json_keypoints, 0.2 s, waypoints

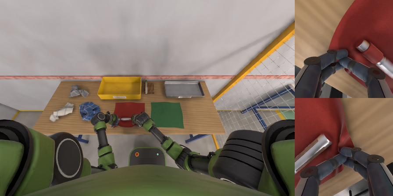R 367 85 14, -1 -2 -100, -56 -83 2, 0, tips 0 -4 141, 12 3 144, -12 5 144. L 370 278 13, -1 1 -100, 57 -82 -2, 0, tips 0 -1 139, 12 -2 143, -12 -2 143. Base. Head 0 58. Camera 100 1 882, 53 0 -85, 0 -100 0
{"right": {"points": [368.1, 87.2, 134.1, 372.9, 93.2, 14.0, 361.8, 76.5, 14.4], "thumb": [0.0, -3.9, 141.0], "index": [11.5, 2.9, 143.6], "middle": [-11.5, 5.3, 143.8]}, "left": {"points": [371.0, 276.5, 133.0, 375.5, 269.9, 12.9, 364.1, 286.3, 13.2], "thumb": [0.0, -0.6, 139.4], "index": [11.5, -1.5, 142.9], "middle": [-11.5, -1.6, 142.7]}, "base": [0.0, 0.0, 0.000], "head": [-0.001, 1.014]}

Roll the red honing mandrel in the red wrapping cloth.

{"right": {"points": [368.9, 86.4, 134.2, 373.7, 92.4, 14.0, 362.5, 75.8, 14.4], "thumb": [0.0, 15.8, 128.5], "index": [11.5, -13.1, 134.7], "middle": [-11.5, -12.4, 135.4]}, "left": {"points": [371.5, 275.7, 133.2, 375.8, 269.5, 13.0, 364.3, 285.9, 13.5], "thumb": [0.0, 3.6, 145.3], "index": [11.5, -0.1, 146.2], "middle": [-11.5, -0.3, 146.0]}, "base": [-0.2, 0.0, 0.000]}
